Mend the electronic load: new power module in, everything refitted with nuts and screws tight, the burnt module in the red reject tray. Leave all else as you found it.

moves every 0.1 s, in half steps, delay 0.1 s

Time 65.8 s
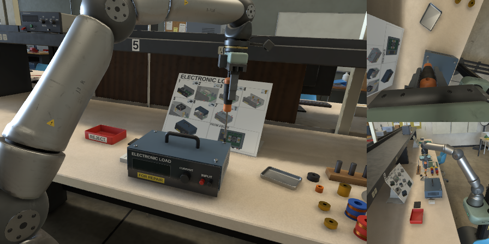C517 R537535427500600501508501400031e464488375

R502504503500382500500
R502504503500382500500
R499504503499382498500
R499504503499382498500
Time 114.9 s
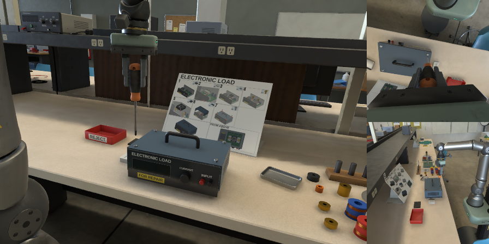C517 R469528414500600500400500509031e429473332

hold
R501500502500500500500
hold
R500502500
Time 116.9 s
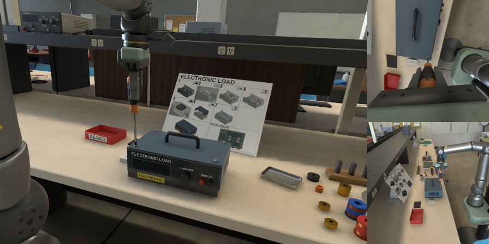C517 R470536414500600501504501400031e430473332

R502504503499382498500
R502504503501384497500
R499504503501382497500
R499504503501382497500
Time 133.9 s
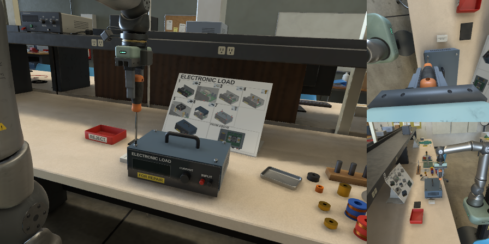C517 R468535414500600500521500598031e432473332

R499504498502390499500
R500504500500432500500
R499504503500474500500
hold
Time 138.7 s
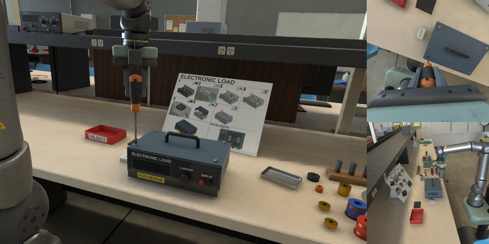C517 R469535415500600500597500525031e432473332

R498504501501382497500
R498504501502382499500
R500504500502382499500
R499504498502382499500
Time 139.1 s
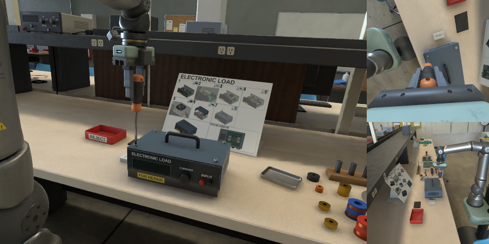C517 R469535414500600500542500591031e432473332

R499504498502382499500
R499504498502388499500
R500504500502430499500
R500504500500474500500
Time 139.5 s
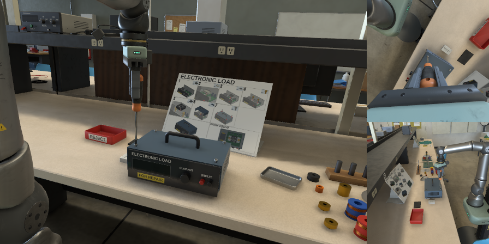C517 R468535414500600500463500593031e433473331

hold
hold
R501496502
R499488503500508500500
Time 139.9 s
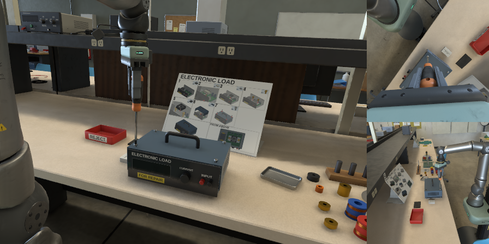C517 R468535414500600500458500591031e433473331

R499488503502550499500
R501496502500594500500
R501500502501612502500
R502500503501616502500
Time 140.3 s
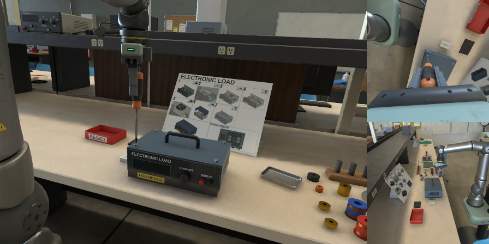C517 R468533414500600500505500600031e432473331

R503498501500616500500
R504500503500616500500
R503500501500616500500
R502500499500618500500
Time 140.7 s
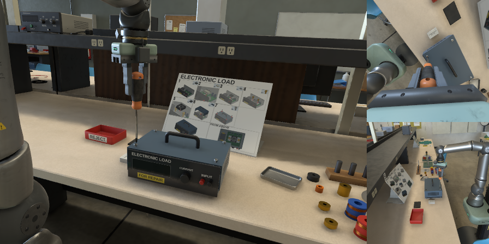C517 R469533415501600501580499559031e432473332

R503500498501616502500
R503498498501616502500
R503498498500618500500
R502500499500616500500
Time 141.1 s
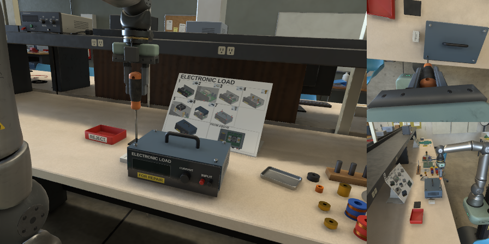C517 R470533414500600500597500475031e431473332

R501500497501616502500
R501500497501616502500
R501500497500616500500
R500500496500618500500
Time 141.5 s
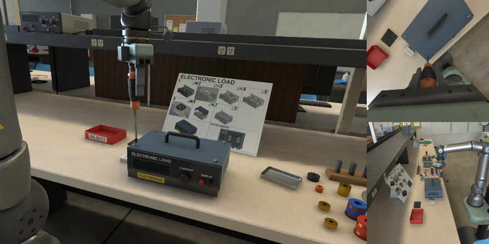C517 R470533414500600500542500409031e431473332

R498500497501618502500
R496500497501616502500
R497500499500616500500
R497498499500616500500
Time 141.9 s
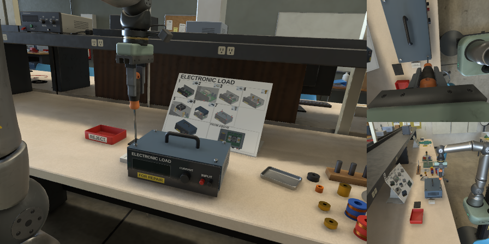C517 R469533413500600500456500410031e430473332

R497498499500616500500
R497502499500608500500
R497508499502568499500
R500514500502516499500
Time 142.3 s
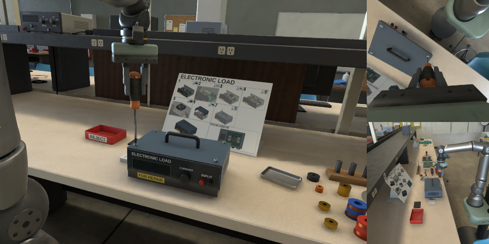C517 R469534413500600500404500471031e429473332

R502510499500454500500
R504506500498406501500
R504504503497386499500
R503504501499382498500
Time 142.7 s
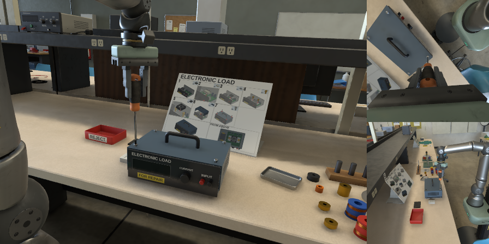C517 R469535413500600501425501434031e429473332

R503504501499382498500
R504504503499382498500
R504504503499382498500
R502504503499382498500
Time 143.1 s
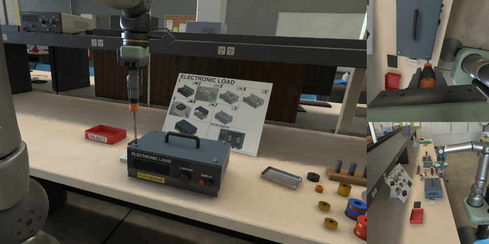C517 R470535414500600501504501400031e430473332

R502504503499382498500
R500504504499382498500
R500504504499382498500
R499502503501382497500
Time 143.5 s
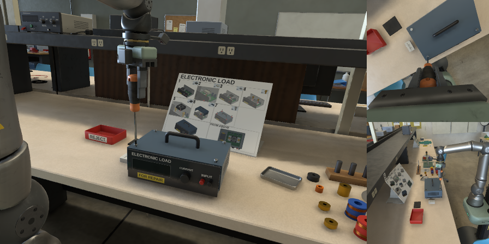C517 R470535414500600501580501440031e431473332

R499502503501382497500
R499502503501382497500
R499502503501382497500
R498502501501382497500
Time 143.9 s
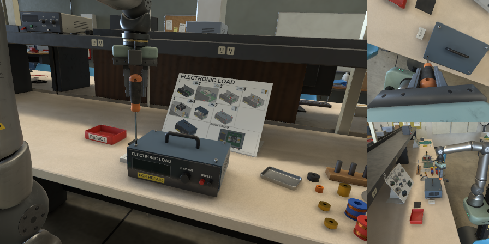C517 R469535415500600500597500524031e432473332

R498502501501382497500
R498502501501382497500
R497502499502382499500
R499502498502384499500
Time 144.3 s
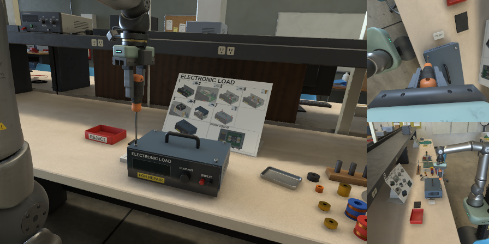C517 R468535414500600500542500591031e432473332

R499502498502382499500
R499502498500382500500
R499502498500382500500
R501502497500390500500
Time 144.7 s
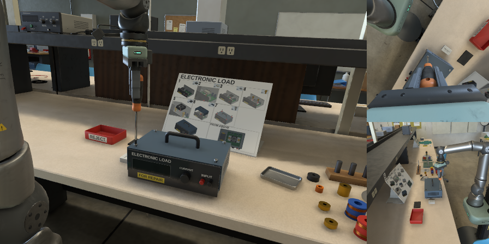C517 R468535414500600500456500590031e433473331

R502502499500432500500
R500502500500476500500
hold
hold
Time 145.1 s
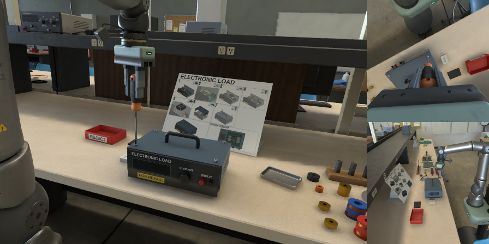C517 R468535414500600500424500565031e433473330

R500488500
R502476499500502500500
R515472494500516500500
R534478490500534500500
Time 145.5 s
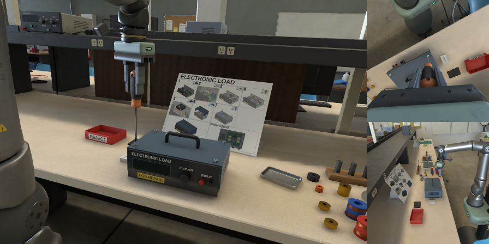C517 R469531413500600500425500566031e433473330

R559486483500560500500
R579494477500580500500
R590496473500590500500
R592496472500594500500
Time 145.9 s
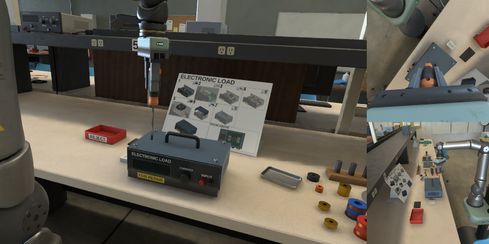C517 R483529409500600500466500594031e434473332

R592496472500594500500
R592498472502592499500
R590498473502592499500
R590498473503592501500
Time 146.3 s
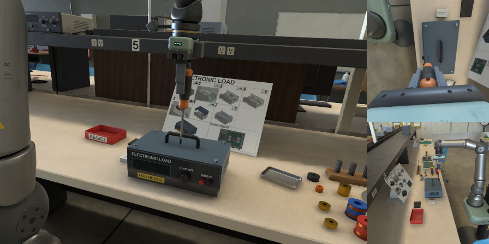C517 R503528403500600501536499593031e437473339

R591502474504592503500
R591504474506594503500
R591502474508592502500
R590502473507592501500
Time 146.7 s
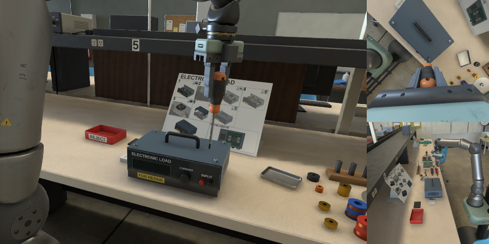C517 R523528397499600505588498547031e444475348

R589504475508590502500
R584510478511584503500
R571532488521568500500
R551554501533548493500
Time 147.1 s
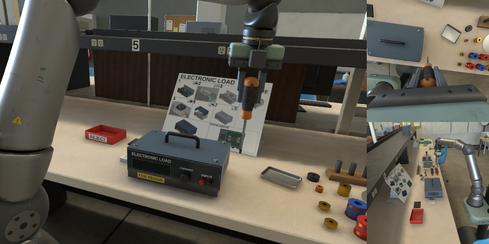C517 R542531392503599512599499483031e454478357

R531576515546524488500
R515592523555506483500
R508600527557500480500
R506598527555500479500
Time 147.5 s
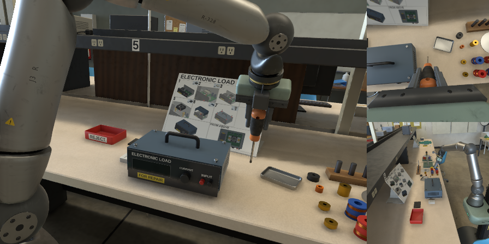C517 R549548396515588545595501467031e454477352

R504588519543500483500e521508504
R501576511528500489500
R499558507512500493500
R498540501
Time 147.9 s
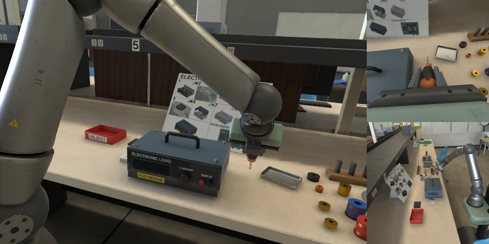C517 R550567400524570567594500467031e458479352

R497520499
R498508501
hold
hold
R496514489502500499509
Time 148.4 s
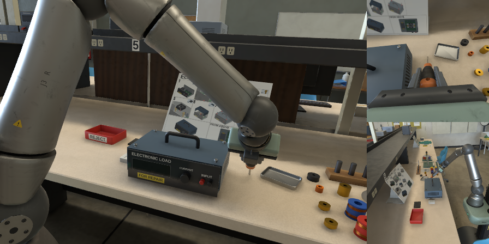C517 R550571400524570567594499467031e460480354

R492528477
R491540471
R490544474
R491550475
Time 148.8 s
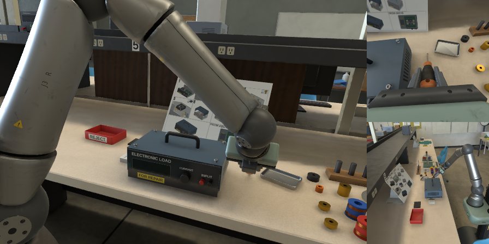C517 R549576396525569568594499467032e462480353

R492550477498500501500
R493552479
R495550482
R496544489
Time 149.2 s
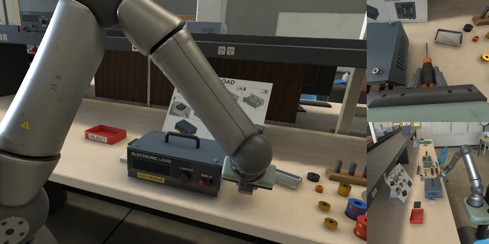C517 R547586391525569568594499467032e468483355

R496532493498500501500
R498518497
R499506498500500500510
R500500500500500500506
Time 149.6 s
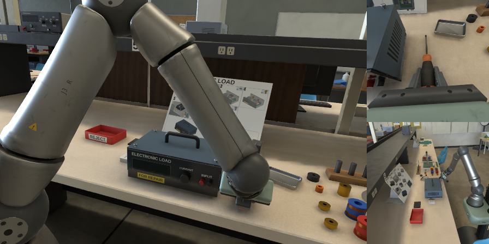C517 R546594389524570568594500467032e472485357

R500500500
hold
hold
hold
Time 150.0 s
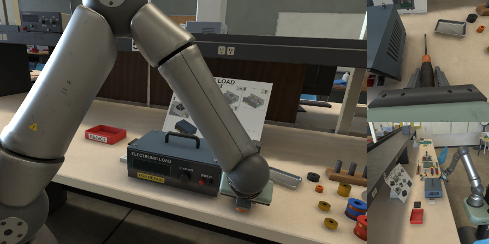C517 R546594389524569568594500467038e472485357

hold
R496478489500500500508
R492452477
R489426472
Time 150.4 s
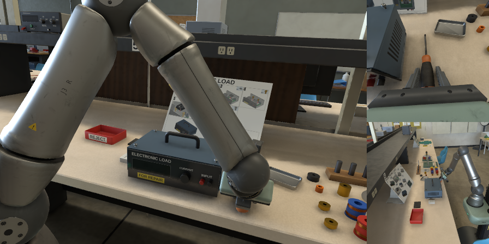C517 R546592388524570568594500467046e471484356

R491410475
R494398485
R497396495500498500534
R494404506497492499500
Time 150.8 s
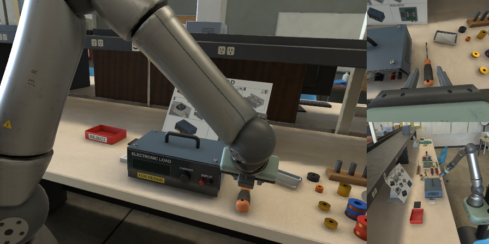C517 R544573383524570568594499467046e458478347

R485416515491484496500
R468442534482466492500
R452466550474450487500
R446478555469442485500
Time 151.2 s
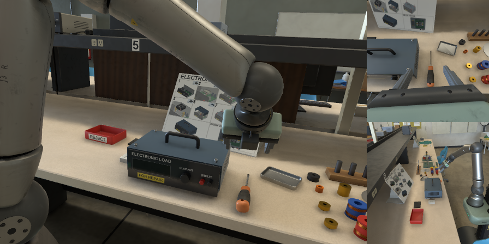C517 R540555386517574565598494480080e448475341

R444480552468440484500
R447482553468438484500
R447480553468438484500
R447480553467440486500
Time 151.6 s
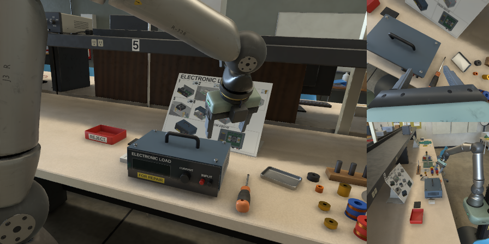C517 R528551398501587549594483528080e445475342

R446478551467440486500
R450480551468440484500
R450478551468442484500
R453478547469444485500
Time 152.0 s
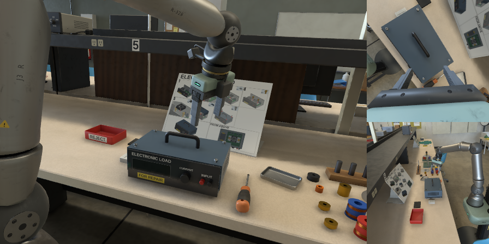C517 R516546409495597525569486571080e444475347

R460480543473448488500
R470486533481462490500
R479492521487476493500
R490496508
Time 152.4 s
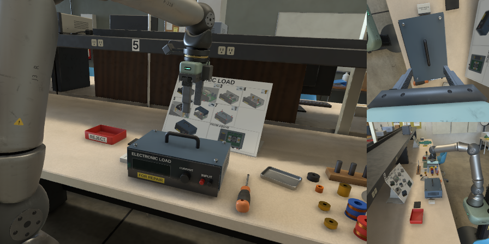C517 R508542418499600503537497593080e444476353

hold
R502500499500500500500
R500500500
R498504501500500500460
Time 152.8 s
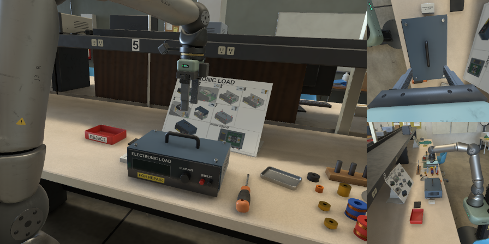C517 R507541419501600500532499595080e444476353

R497518502
R495538503
R489562504
R485578506499498503500
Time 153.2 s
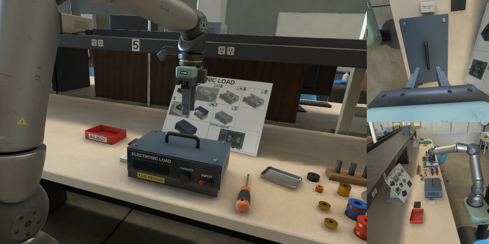C517 R506547420501600500532499595040e444476354

R487576505
R490566503
R492554502
R497546502
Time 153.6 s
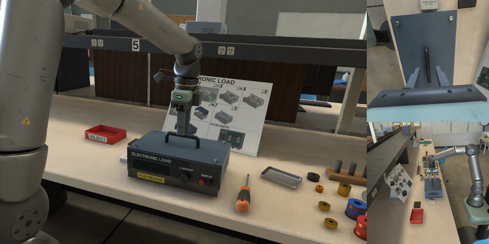C517 R503563421499600500531500595040e445477356

R498536501
R499526498
R500514500
hold
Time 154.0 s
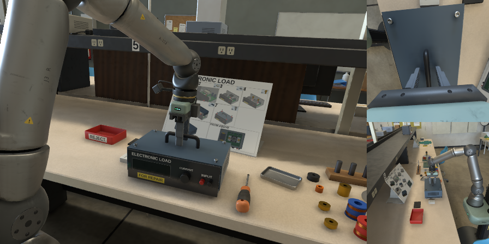C517 R503570421499600500531500595040e446478359

hold
R500500500500500500460
hold
hold
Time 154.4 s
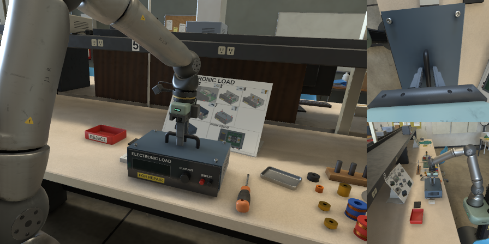C517 R503570421499600500531500595012e447478359

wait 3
R500494500
R500486500
R500480500
R500482500
